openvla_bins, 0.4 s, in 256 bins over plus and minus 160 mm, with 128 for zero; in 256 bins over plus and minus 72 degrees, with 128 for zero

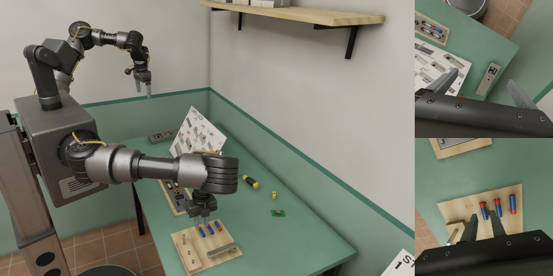R -23 338 1100, -1 88 48, 91 -19 36, 28. L -339 -241 1503, -1 88 48, -62 -38 69, 110. Base. Camera 874, 1 -88 -48

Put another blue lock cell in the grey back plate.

128 145 137 128 128 128 64 128 128 128 128 128 128 255 128 128 128
